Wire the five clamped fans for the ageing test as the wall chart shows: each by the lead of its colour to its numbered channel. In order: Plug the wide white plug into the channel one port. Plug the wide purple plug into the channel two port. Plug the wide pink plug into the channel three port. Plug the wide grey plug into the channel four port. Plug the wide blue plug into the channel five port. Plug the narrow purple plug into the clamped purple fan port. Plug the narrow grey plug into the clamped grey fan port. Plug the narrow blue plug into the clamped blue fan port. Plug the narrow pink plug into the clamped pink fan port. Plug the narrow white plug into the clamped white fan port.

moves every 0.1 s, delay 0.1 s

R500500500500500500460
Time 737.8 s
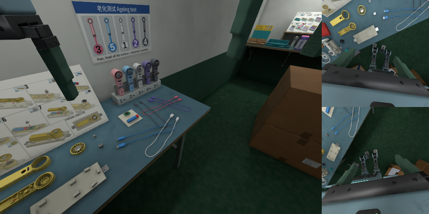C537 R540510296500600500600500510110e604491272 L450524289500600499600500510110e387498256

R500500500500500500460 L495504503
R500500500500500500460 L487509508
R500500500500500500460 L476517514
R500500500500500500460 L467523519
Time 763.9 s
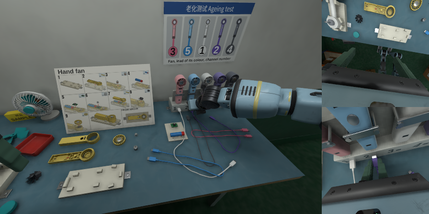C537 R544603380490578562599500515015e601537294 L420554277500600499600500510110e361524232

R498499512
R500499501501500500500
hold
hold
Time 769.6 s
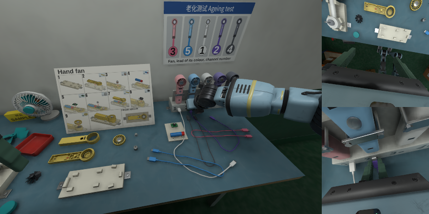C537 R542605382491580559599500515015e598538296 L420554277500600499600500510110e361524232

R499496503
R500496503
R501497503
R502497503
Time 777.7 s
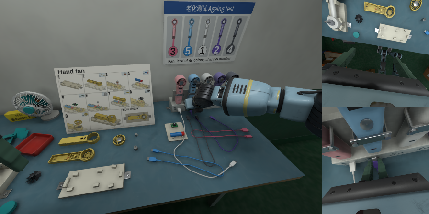C537 R542604382497580560599493515015e596538296 L420554277500600499600500510110e361524232

R502495503
R503496503
R503498504
R504499504
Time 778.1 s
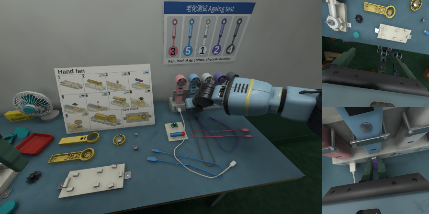C537 R543603382497580560599493515015e597538296 L420554277500600499600500510110e361524232

R504500503
R504502504
R503502503
R503503503
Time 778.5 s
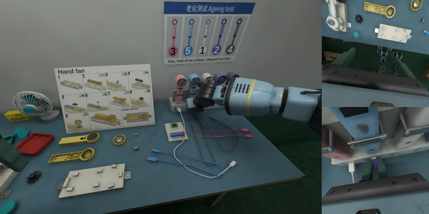C537 R543603382496580560599493515015e598538296 L420554277500600499600500510110e361524232

R502504503
R500504503
R499504502
R498503502
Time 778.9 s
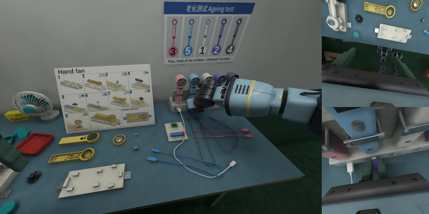C537 R544604382497580561599493515015e598539296 L420554277500600499600500510110e361524232

R497502502500500501500
R496501502500500502500
hold
R497500502500499499500
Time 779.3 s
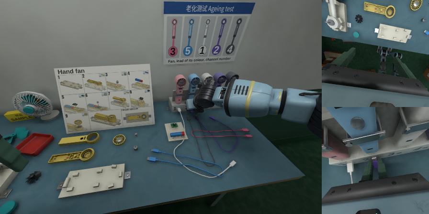C537 R543605382496580560599494514015e598539296 L420554277500600499600500510110e361524232

R498499502501499497500
R497498502
R497498502500500501500
R498499502500500504500
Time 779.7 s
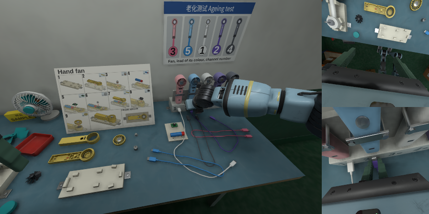C537 R543605382498580561598491515015e597539296 L420554277500600499600500510110e361524232

R499498502
R500498503501500500500
R501498503501500497500
R502498503501500497500
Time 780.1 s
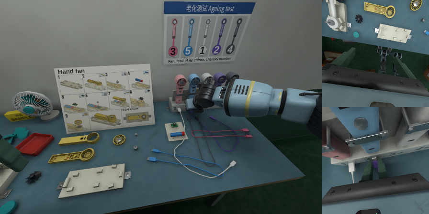C537 R543604382496580560599494515015e597539296 L420554277500600499600500510110e361524232

R502497503501500500500
R502498503500500503500
R502499503500500503500
R502500503501500500500
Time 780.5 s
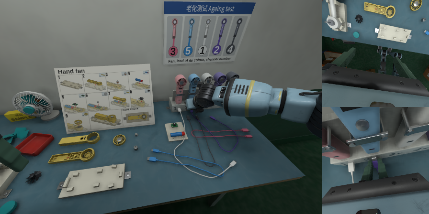C537 R543604382496580560599494515015e598539296 L420554277500600499600500510110e361524232

R502500503501500497500
R502501503501501497500
R501502503
R500502503500500502500
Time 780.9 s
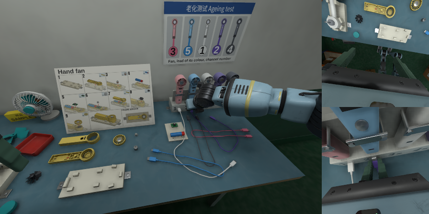C537 R544604382497580560598492515015e597539296 L420554277500600499600500510110e361524232

R500502502500500503500
R500503502
R499502502500500498500
R499501503500500497500
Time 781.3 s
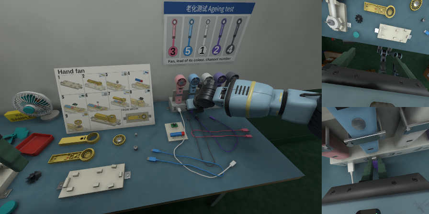C537 R543605382495579561599494515015e598540296 L420554277500600499600500510110e361524232

R498499502
R497498502500500501500
R497497502500500504500
hold
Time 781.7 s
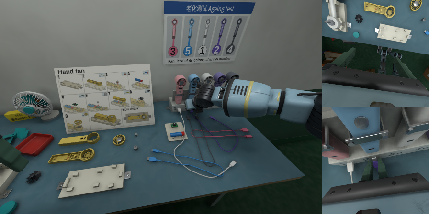C537 R543605382498580560599492515015e597540296 L420554277500600499600500510110e361524232

R499497503501500499500
R500496503501500496500
R501496503
R501497503501499501500
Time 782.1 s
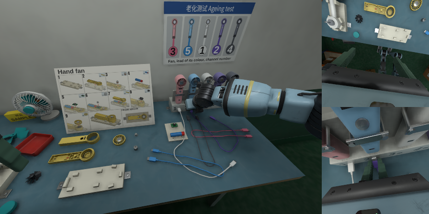C537 R543604382498580560599491515015e597540296 L420554277500600499600500510110e361524232

R501498503501500504500
R501500503
R502501503501500500500
R502502503501500497500
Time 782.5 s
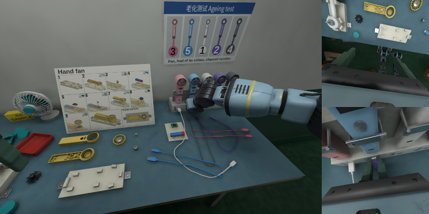C537 R543604382495580560599494515015e598540296 L420554277500600499600500510110e361524232

hold
R501503503
R500503503500500502500
R500503503500500503500
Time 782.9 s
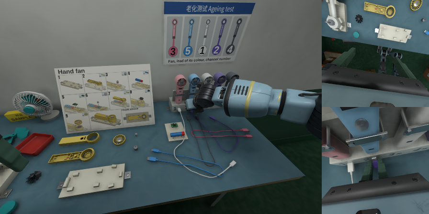C537 R543604382497579561598492515015e598540296 L420554277500600499600500510110e361524232

hold
hold
R500501501501500501500
R500501502501500502500
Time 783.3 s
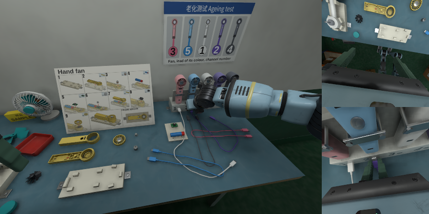C537 R543605382495579561599494515015e598541296 L420554277500600499600500510110e361524232

R501501502501501503500
R501501501501501503500
R501501501501500502500
hold
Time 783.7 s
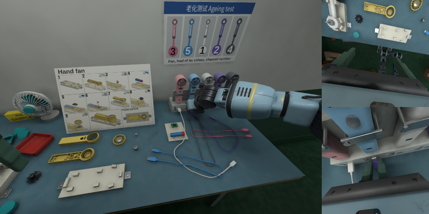C537 R544605382493578562599498514015e600541295 L420554277500600499600500510110e361524232

hold
hold
R499501502
R499501504
R499501506
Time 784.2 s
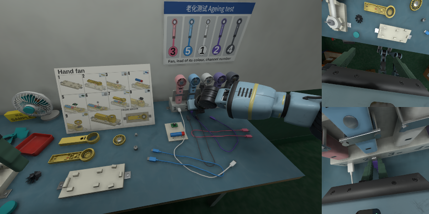C537 R544605382492578562599498515015e600542295 L420554277500600499600500510110e361524232

R498501508
R498501510
R498501511
R498500513
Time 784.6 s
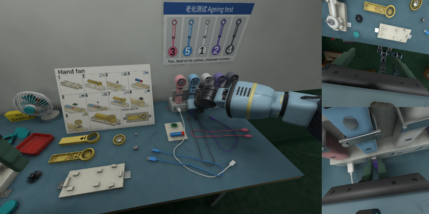C537 R543605383492579561599498515015e599542296 L420554277500600500600500510110e361524233

R500502502500500500500
R499501502502500501500
R499502502
R499501503501500500500
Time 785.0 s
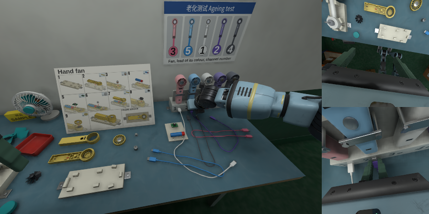C537 R544605382492579561599498515015e600542295 L420554277500600499600500510110e361524232

hold
hold
hold
R499501502
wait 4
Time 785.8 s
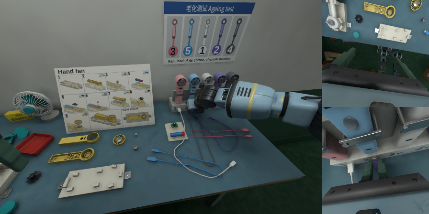C537 R544605383493579561599498515015e600542295 L420554277500600499600500510110e361524232

hold
hold
hold
hold
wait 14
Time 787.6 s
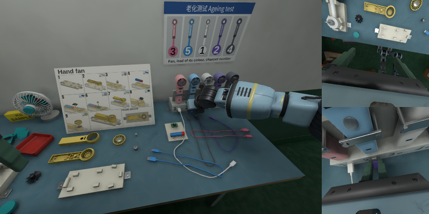C537 R543605383493579561599498515015e600542295 L420554277500600499600500510110e361524232

R500498493
R502495483499500500500
R503492476496500500500
R505487475492500499500
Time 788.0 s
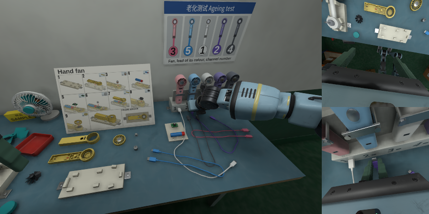C537 R544604378493579561599498514015e602541294 L420554277500600499600500510110e361524232

R508485475486500498500e506484496
R513487477481499497500e502484498
R521494482477499496500e498488500
R527502486475499496500
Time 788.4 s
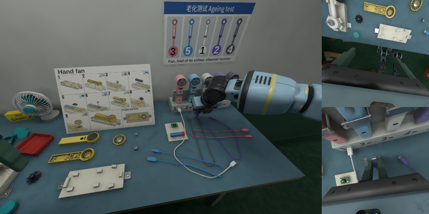C537 R549599368495591542599498515015e606536291 L420554277500600499600500510110e361524232

R528508488476500497500
R525512489478500497500
R518518492482499497500
R510522495488499498500
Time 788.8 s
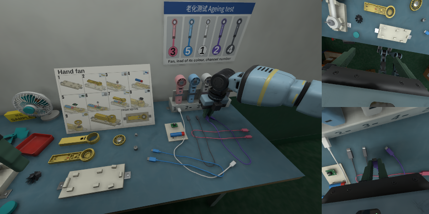C537 R560602363500600509599499516015e603536293 L420554277500600499600500510110e361524232

R504521497494500499500
R502516499497500499500
R500509500
hold
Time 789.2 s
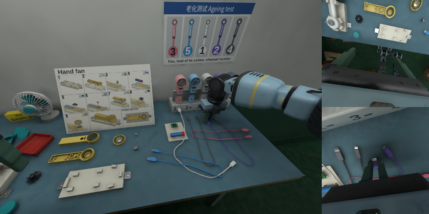C537 R562609362501600500599499517015e599541296 L420554277500600499600500510110e361524232

hold
hold
R500501501500500500500
hold
hold
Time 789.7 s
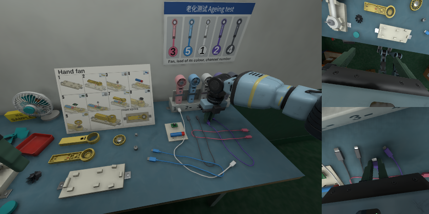C537 R562609362502600499599499517015e598541296 L420554277500600499600500510110e361524232

hold
R500500500500500500500
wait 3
R500500500500500500515
hold
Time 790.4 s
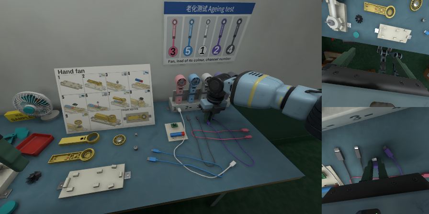C537 R561609362502600499599499517015e598541296 L420554277500600499600500510110e361524232

hold
hold
hold
R501501500506501501500
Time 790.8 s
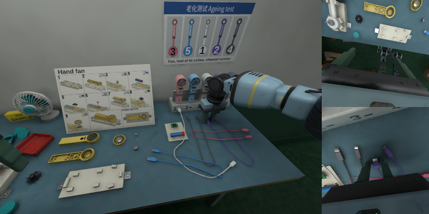C537 R562609362502600499599499517030e598541296 L420554277500600499600500510110e361524232

R502503498513502502500
R503502497518502503500
R501499499520501503500
R500498500521500503500
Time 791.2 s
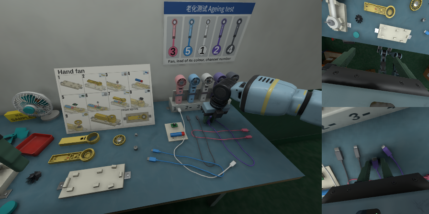C537 R562610361499598519599498515030e607540291 L420554277500600499600500510110e361524232

R499498500521500503500
R500498500521500503500e522501483
R500498501520500503500
R500500501516500503500
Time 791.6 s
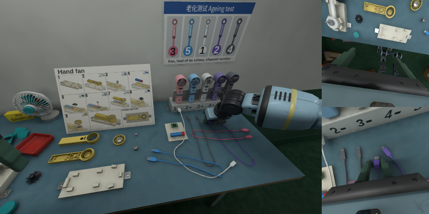C537 R562608361495587549599498514030e618540283 L420554277500600499600500510110e361524232

R500504501511500502500
R500504501507500501500
hold
R500502500
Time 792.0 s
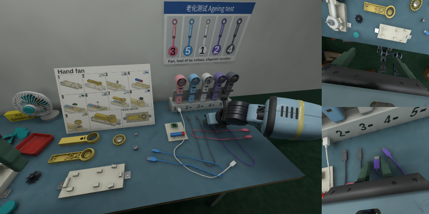C537 R562609362492579561599499514030e622543280 L420554277500600499600500510110e361524232

hold
R500502500499500500503
R501501500499504500500
R502499500499511500500
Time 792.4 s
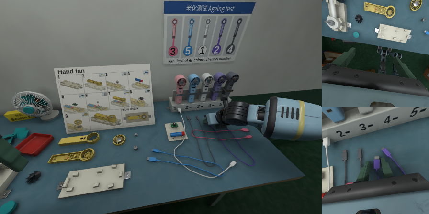C537 R562609362492579561599499514032e622543279 L420554277500600499600500510110e361524232

R503500499500514500500
R502502499500512500500
R502502499500508499500
R501502499
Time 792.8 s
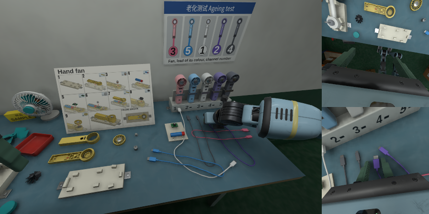C537 R563609362503578562600499496032e620544281 L420554277500600499600500510110e361524232

R501502499499501500500
hold
hold
R501499498499503500494
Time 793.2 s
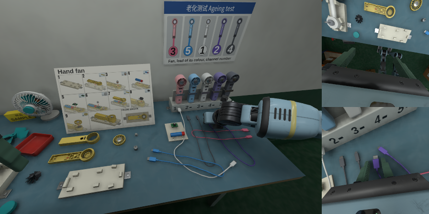C537 R563609361505578562600499494032e619545282 L420554277500600499600500510110e361524232

R502496497499505500500
hold
R500498500500501500500
hold
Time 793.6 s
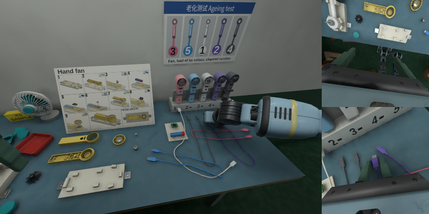C537 R563608361507579561599499489026e619544282 L420554277500600499600500510110e361524232

hold
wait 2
R500500500500500500497
hold
R500500500500500500497
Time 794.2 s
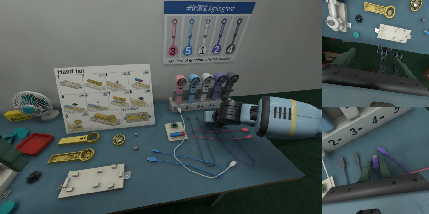C537 R563608361508579561599499489023e619544282 L420554277500600499600500510110e361524232

hold
R500500500500500500497
hold
R500500500500500500497
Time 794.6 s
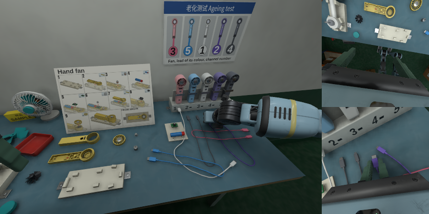C537 R563608361508579561599499489018e619544282 L420554277500600499600500510110e361524232

hold
R500501500
R500503500
R500504500
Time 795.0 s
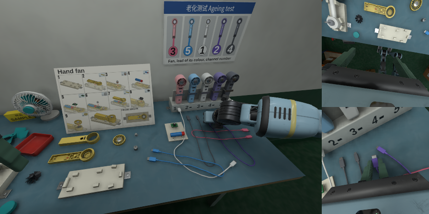C537 R563608361508579561599499489017e619544282 L420554277500600499600500510110e361524232

R500505500e499498501
R500505500
R500503500500500500497
hold
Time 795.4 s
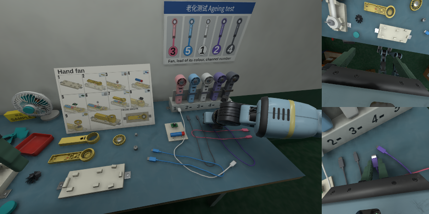C537 R563609361508578562599499489016e619544283 L420554277500600499600500510110e361524232

hold
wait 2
R500503500503500499500
R500502500508500499500
R500502499510500499500
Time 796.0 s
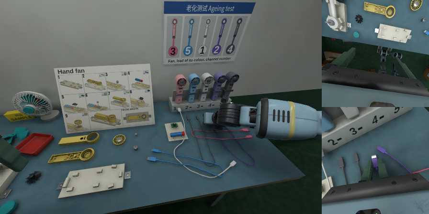C537 R563609361508576565599498490016e619544282 L420554277500600499600500510110e361524232

R500502499510500499500
R500503499509500499500
R500503499508500499500
R500503499505500500500
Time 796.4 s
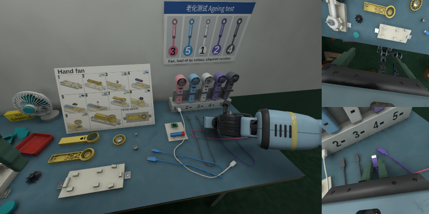C537 R563608361509565575599498489016e621547281 L420554277500600499600500510110e361524232

hold
hold
R500504499499500500492
R500502499499500500492
R500494499499500500492
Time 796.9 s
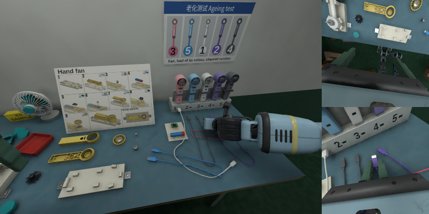C537 R563608361509562578599499490015e621548280 L420554277500600499600500510110e361524232

R499484499497499500500
R493471502494497500500e500480501
R486467505489495501500e494474506
R476476510484492501500e484477514
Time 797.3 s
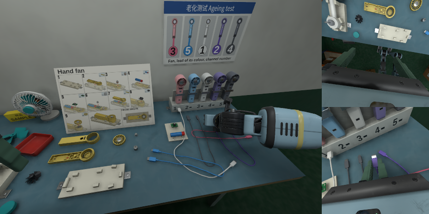C537 R562602361507566575600498492015e621545280 L420554277500600499600500510110e361524232

R469490513479489500500e472482522
R467502515478488499500
R469510517480489499500
R480520517486492500500
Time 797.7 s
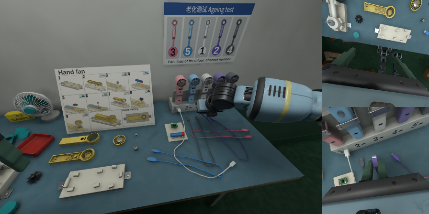C537 R551597366499584554600498506015e611537289 L420555277500600499600500510110e361524232

R490521517493496500500
R497516516497498500500
R498508514
R499503508
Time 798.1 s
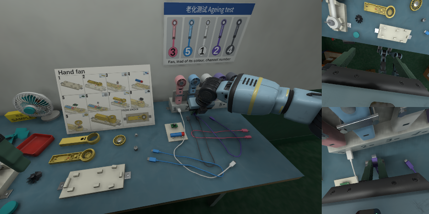C537 R545605373495591541599499514015e599541295 L420555277500600499600500510110e361524232

R500501503
hold
R500500500
hold
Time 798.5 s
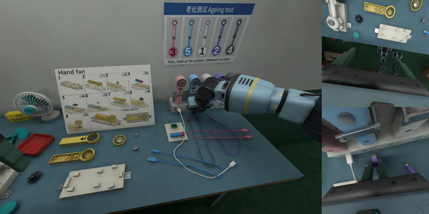C537 R544605376495591541599499515015e598542296 L420555277500600499600500510110e361524232

hold
hold
R499500502499500500500
R499500504
R499500505498500499500
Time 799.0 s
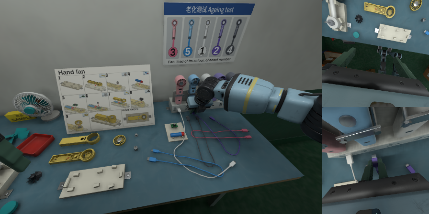C537 R544605376495591540599499515015e597542296 L420555277500600499600500510110e361524232

R499500505
R499499505
R499500505
R500500506
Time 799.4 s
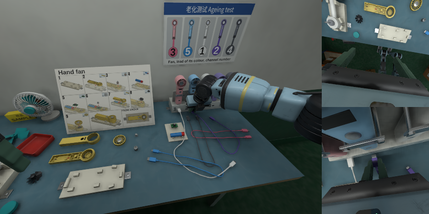C537 R544605378496592539599498515015e594542297 L420555277500600499600500510110e361524232

R500500506
R499500506
R500501499
hold
